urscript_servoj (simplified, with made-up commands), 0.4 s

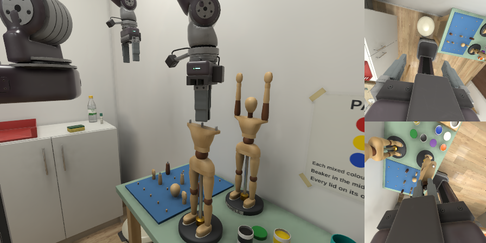R joints 39 13 45 89 0 32 21, 346 -421 315, 1 -1 -100, -86 -51 0, 14. L joints -14 10 6 108 0 56 14, 400 103 490, 0 0 -100, 0 -100 0, 94. Torso joints 854. Base. Camera 24 -757 400, 60 77 -21, 79 -61 0
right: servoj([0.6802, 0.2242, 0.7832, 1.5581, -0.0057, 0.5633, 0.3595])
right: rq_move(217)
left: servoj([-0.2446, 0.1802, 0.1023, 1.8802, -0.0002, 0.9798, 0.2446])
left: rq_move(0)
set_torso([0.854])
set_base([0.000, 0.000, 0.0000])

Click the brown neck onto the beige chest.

right: servoj([0.6784, 0.2327, 0.7944, 1.5584, -0.0105, 0.5386, 0.3656])
right: rq_move(255)
